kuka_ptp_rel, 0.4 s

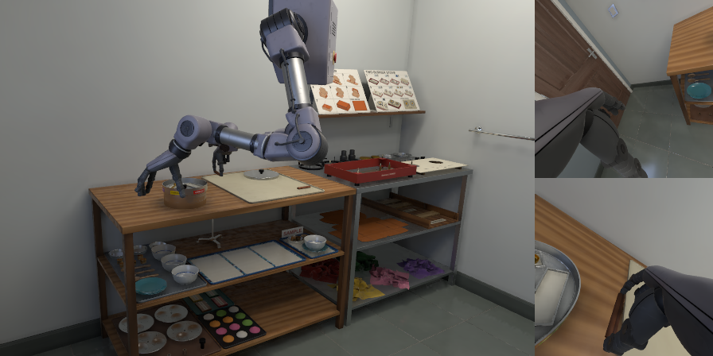R joints -3 4 86 -30 -64 66, 435 -385 129, 1 -1 -100, 56 -83 2, 50, tips 16 1 125, 24 88 125, 5 44 70, -11 40 63, -27 39 56. L joints -26 25 126 12 -62 16, 353 346 232, 0 0 -100, -100 0 0, 96, tips 15 12 123, 26 -105 124, 5 -106 125, -16 -106 122, -40 -102 103. Torso joints 695. Base. Camera -214 1490 593, 21 -95 -24, -97 -22 3

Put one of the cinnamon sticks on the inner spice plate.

R: PTP_REL {A1 7.11, A2 -5.06, A3 -5.78, A4 1.04, A5 6.39, A6 -15.38}
R: GRIP(35.3)
L: PTP_REL {A1 -0.07, A2 0.03, A3 0.02, A4 -0.01, A5 0.03, A6 0.03}
